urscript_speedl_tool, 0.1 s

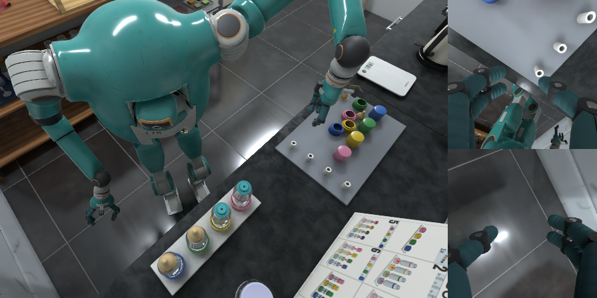R -505 1071 265, -20 86 -47, -91 -34 -25, 61, tips 0 -39 145, 12 39 146, -12 39 146. L 313 584 480, -1 100 -1, -20 -1 -98, 39, tips 0 29 145, 12 -28 146, -12 -28 146. Base. Camera 1536, 3 86 51, 100 -3 0

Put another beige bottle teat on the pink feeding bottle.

speedl(in_tool([0.000, 0.000, 0.000, 0.00, 0.00, 0.00]), a=5) # right
rq_move(132) # right
set_thumb([0.000, 0.000, 0.000]) # right
set_index([0.000, 0.000, 0.000]) # right
set_middle([0.000, 0.000, 0.000]) # right
speedl(in_tool([0.168, -0.258, 0.031, 0.00, 0.00, 0.00]), a=5) # left
rq_move(176) # left
set_thumb([0.000, 0.000, 0.000]) # left
set_index([0.000, 0.000, 0.000]) # left
set_middle([0.000, 0.000, 0.000]) # left
set_base([0.000, 0.000, 0.00])
